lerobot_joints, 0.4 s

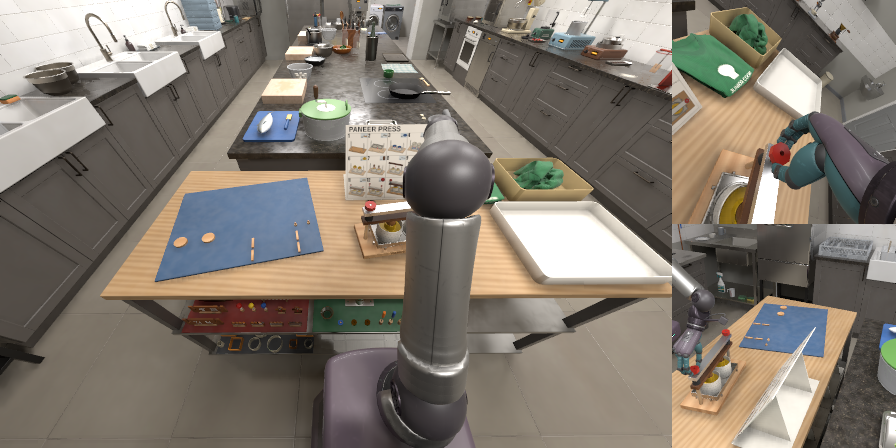R joints -5 32 -27 76 -23 67 84, 571 -219 1042, 1 1 -100, -5 -100 -1, 27, tips 14 26 124, 23 69 125, 7 67 125, -10 43 56, -22 42 51. Torso joints 627. Base. Head 0 48. Camera 20 154 1511, 67 0 -74, 0 -100 0
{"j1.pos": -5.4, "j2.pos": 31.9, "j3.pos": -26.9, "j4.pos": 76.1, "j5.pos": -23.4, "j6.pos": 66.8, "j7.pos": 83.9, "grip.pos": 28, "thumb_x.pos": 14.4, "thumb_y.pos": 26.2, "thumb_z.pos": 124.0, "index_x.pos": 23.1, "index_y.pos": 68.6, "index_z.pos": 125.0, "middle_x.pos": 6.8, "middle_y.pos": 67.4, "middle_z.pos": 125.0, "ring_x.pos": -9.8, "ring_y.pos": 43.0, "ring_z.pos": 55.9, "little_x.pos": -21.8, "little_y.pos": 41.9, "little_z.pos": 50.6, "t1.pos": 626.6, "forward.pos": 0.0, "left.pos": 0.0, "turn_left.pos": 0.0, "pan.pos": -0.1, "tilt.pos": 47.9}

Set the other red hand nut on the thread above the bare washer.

{"j1.pos": -4.8, "j2.pos": 42.2, "j3.pos": -30.9, "j4.pos": 61.4, "j5.pos": -16.1, "j6.pos": 88.0, "j7.pos": 102.0, "grip.pos": 31, "thumb_x.pos": 14.4, "thumb_y.pos": 24.0, "thumb_z.pos": 124.0, "index_x.pos": 23.2, "index_y.pos": 70.8, "index_z.pos": 124.9, "middle_x.pos": 7.0, "middle_y.pos": 69.5, "middle_z.pos": 124.9, "ring_x.pos": -10.0, "ring_y.pos": 42.4, "ring_z.pos": 55.8, "little_x.pos": -21.3, "little_y.pos": 41.5, "little_z.pos": 50.9, "t1.pos": 626.5, "forward.pos": 0.1, "left.pos": 0.1, "turn_left.pos": 0.0, "pan.pos": -0.2, "tilt.pos": 47.9}
